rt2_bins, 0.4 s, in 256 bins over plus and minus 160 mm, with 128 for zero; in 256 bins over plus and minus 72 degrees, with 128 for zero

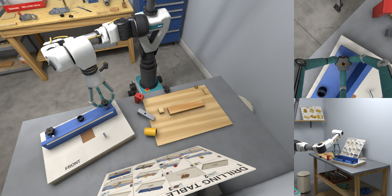R 504 -429 94, 1 0 -100, 98 19 1, 29, tips 0 -20 198, 18 11 199, -18 11 199. Base. Camera 963 -365 654, -57 20 -79, 36 93 -2

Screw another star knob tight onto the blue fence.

0 127 127 122 128 127 126 235 128 128 128 128 128 128 128 128 128 128 128 128
